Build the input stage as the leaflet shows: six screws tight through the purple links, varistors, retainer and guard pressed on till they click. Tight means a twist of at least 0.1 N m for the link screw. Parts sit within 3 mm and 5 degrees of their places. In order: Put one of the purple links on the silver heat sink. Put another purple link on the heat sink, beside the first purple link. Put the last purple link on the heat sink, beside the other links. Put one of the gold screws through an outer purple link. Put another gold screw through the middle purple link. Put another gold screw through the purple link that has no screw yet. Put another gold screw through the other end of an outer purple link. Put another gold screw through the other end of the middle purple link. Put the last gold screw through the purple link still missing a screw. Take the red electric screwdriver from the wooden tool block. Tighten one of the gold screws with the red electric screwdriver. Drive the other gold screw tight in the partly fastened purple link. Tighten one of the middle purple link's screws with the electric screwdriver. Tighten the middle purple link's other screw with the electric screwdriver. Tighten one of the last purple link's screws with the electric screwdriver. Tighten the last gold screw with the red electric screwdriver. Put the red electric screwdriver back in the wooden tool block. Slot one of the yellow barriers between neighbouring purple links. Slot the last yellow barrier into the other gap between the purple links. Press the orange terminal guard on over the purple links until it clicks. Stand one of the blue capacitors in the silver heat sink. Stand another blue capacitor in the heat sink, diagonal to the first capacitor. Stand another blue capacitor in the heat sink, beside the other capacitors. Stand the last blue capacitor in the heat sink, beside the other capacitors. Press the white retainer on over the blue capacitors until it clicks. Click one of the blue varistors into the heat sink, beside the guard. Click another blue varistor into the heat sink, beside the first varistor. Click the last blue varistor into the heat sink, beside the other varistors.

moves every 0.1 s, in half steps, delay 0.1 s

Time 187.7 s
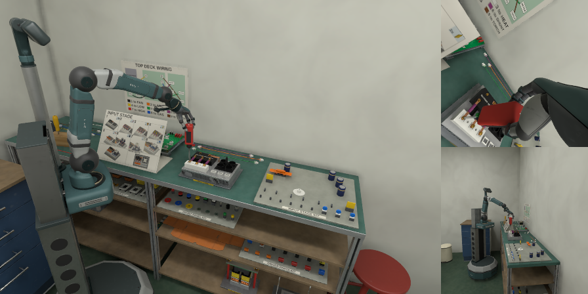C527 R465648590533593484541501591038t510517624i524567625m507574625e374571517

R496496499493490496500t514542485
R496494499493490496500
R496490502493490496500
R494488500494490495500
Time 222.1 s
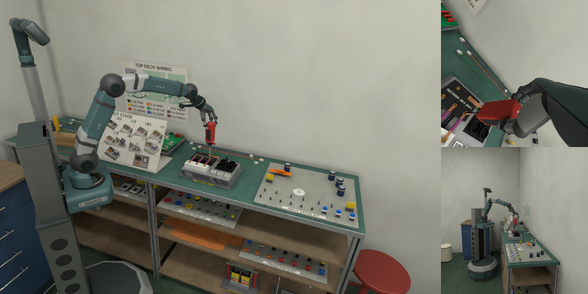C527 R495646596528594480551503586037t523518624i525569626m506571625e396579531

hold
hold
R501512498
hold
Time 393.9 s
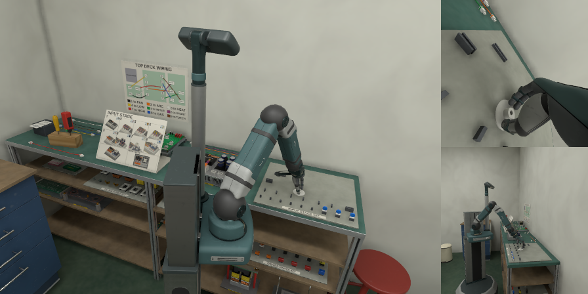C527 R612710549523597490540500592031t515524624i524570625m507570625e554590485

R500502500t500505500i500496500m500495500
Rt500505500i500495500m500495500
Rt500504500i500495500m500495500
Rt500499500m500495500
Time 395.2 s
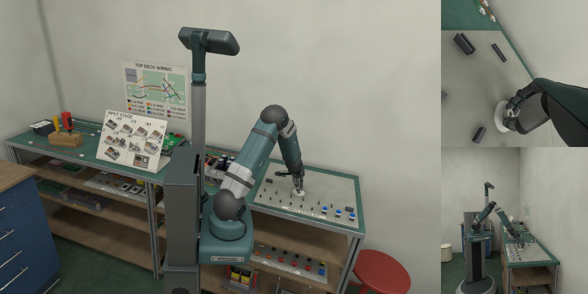C527 R612710549524597490540499592012t515529624i524557626m506556625e554590485

Ri499492497m500494498
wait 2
R492480503498498501500
R479454508498494501500
R457432522500490500500
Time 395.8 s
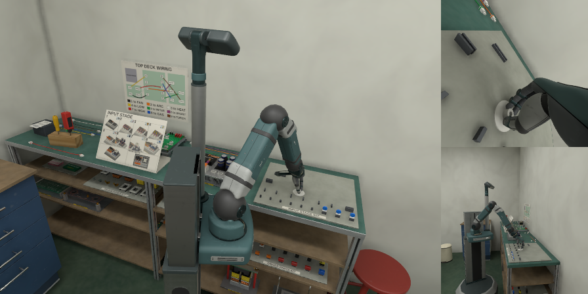C527 R611708550523597490539500592011t515529625i525556626m507555626e552588484

R438426532500486500500t501509498i499495499m500496498
R426424537500484500500
R422424535500482500500t501510497i498494498
R420426534500482500500t501511497
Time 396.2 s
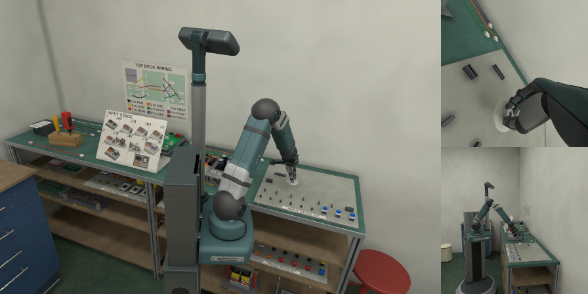C527 R599693556525597492530500595012t515529625i525557626m507555626e541580478

R417430533500482500500t501512497m499495498
R410444538500480500500
R402462540500478500500i499493498
R397480546500476500500m499495497
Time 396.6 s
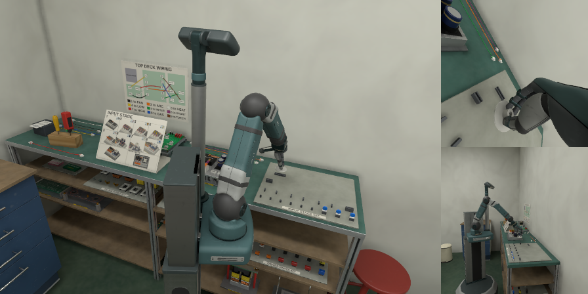C527 R582680563526596496517500599011t515529624i524557626m506555626e532576473

R393492548500476500500
R394500550500476500500
R394502550500476500500
R393502551501476502500
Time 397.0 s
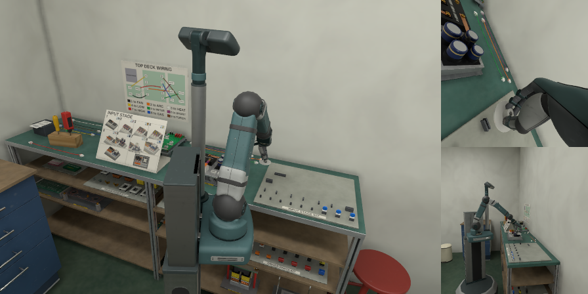C527 R562678572527596500500500600011t515529624i525556626m506555625e527576475

R392500549501478502500
R389500546501478502500
R390500543500476500500
R389500541500476500500
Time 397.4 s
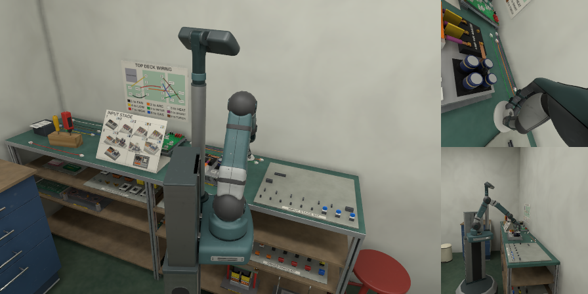C527 R541678582526596505484500599011t515529624i525556626m506555625e523578480

R391502538500478500500
R405508534501482502500
R425514528503486501500
R454524517
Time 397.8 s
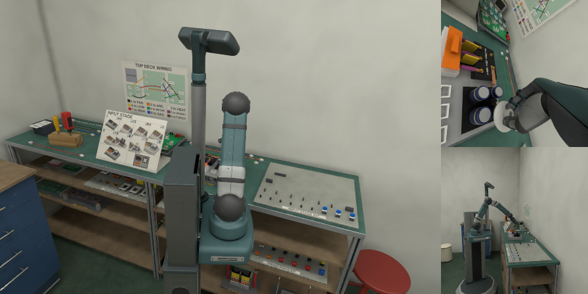C527 R522679589526596508469500595011t515529624i525556626m506555625e518580485

R480528506500496500500t500509498i498495498m501497499
R494520499
R497508499
hold
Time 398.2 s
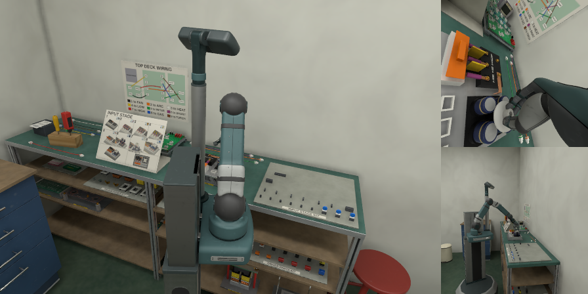C527 R518683591525596509467500594012t515529625i524556626m507555625e517581488

hold
hold
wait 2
R501498502499504503500
R501498502496506505500
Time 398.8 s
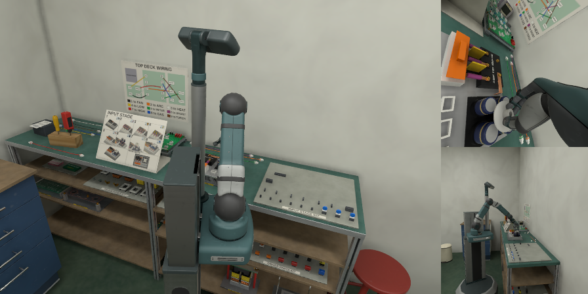C527 R518684591525596509468500595012t515529625i524556626m507555625e517582488

R501498502495506503500
R501502502495504503500
R501508502
R501512502
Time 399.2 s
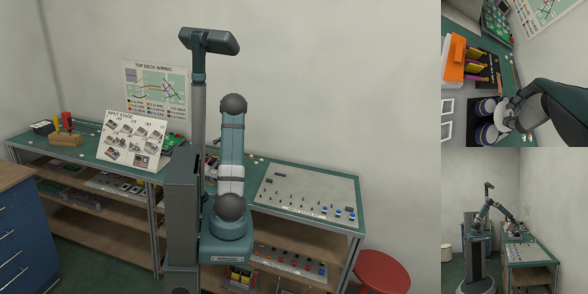C527 R518684591523597505471502596012t515529625i524556626m507555625e517582489

R500508500
hold
hold
R500500500
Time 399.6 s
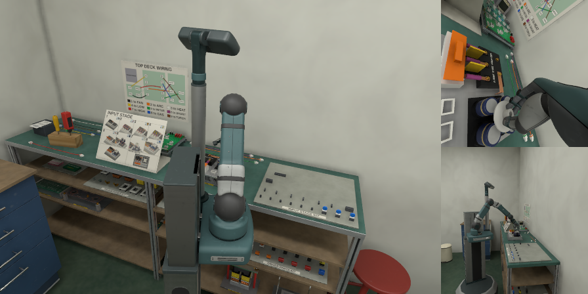C527 R518685591523597505471502596012t515529625i524556626m507556626e517583489

Rt501512497i499494498m499495498
Rt502521493i498489496m499491496
Rt503529489i497485494m498487493
R500504500t503529489i496485494
R500510500t503529489i495484494m499486493
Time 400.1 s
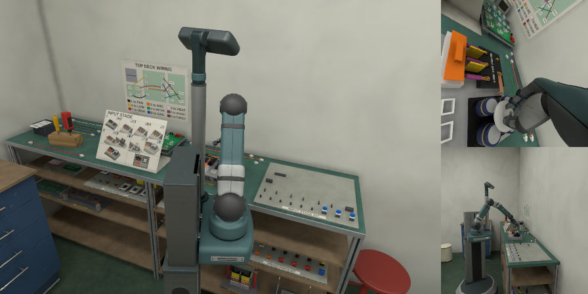C527 R518685591523597505471502596008t515531624i525555626m505554625e517583490

R500514500t503530488i495484493m501485492
R501514502t503534485i496481492m501484491
R501516502t504538482i496480491m501484491
R501520502t504540480i494482491m502484490
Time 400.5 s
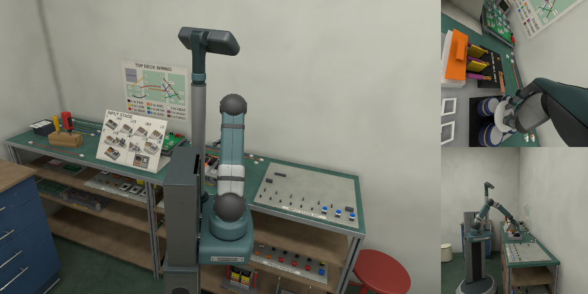C527 R518687591523597505471502596006t516531624i527551625m503552624e517583490

R501522502
R503526501t505539481
R503526501
hold
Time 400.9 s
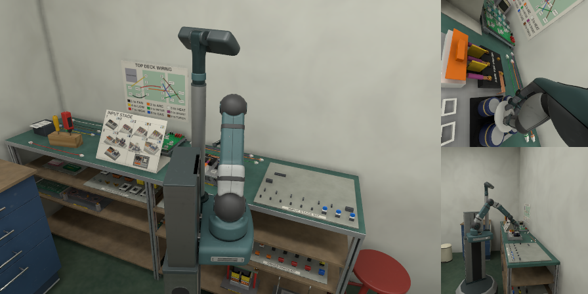C527 R517687591522597506471501596007t515530624i525552625m505553625e517583491

hold
R503518501
R503510501
R504502502
R501494502
R501494502
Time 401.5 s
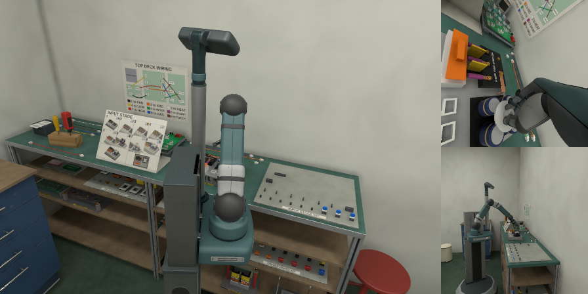C527 R518687591523597505471502596007t516531624i526553625m505553625e517583490

hold
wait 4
Rt501521493i496491496m500490495
Rt501500500i500499500m500499500
Rt500498500i500502500m500502500
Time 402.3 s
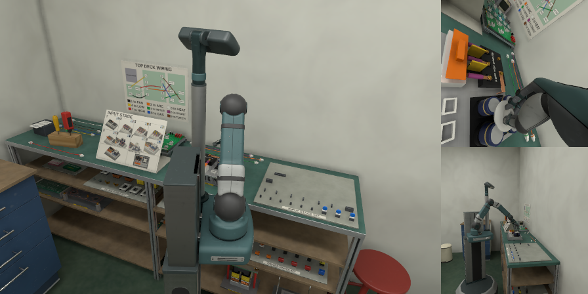C527 R518687591523597505471502596009t516530624i526554625m505554626e517583490

R501496502t500496500i500504500m500504500
Rt499492499i500513499m500513499
Rt499492499i499516499m500515499
R502500499t499496500i499511500m501510500
